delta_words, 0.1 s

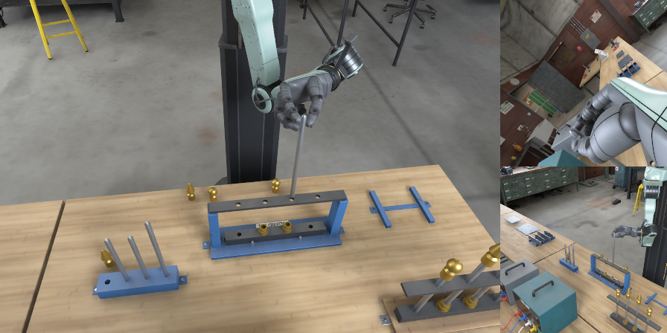R 111 449 575, -4 12 -99, -100 4 5, 7, tips 19 40 149, 30 66 150, 8 67 149, -14 52 67. Camera 881, 1 72 70, 100 -1 0

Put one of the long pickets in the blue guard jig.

R down 8 tipaway 0 close 7t503511497i499494498m500496498r500500500
